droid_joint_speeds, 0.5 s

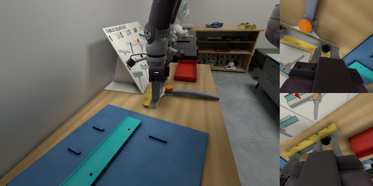R joints -1 49 35 78 0 18 14, 457 -186 36, -1 0 -100, -22 -98 0, 33. L joints -31 57 27 73 0 23 -126, 434 -36 35, 1 0 -100, -38 92 0, 32. Torso joints 799. Base. Camera 261 425 314, 40 -78 -48, -90 -44 -4

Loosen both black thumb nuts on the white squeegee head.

[0.00, 0.00, 0.00, 0.00, 0.01, 0.00, 1.00, 0.65, 0.00, 0.00, 0.00, 0.00, 0.01, 0.00, -1.05, 0.66, 0.000, 0.000, 0.000, 0.000]
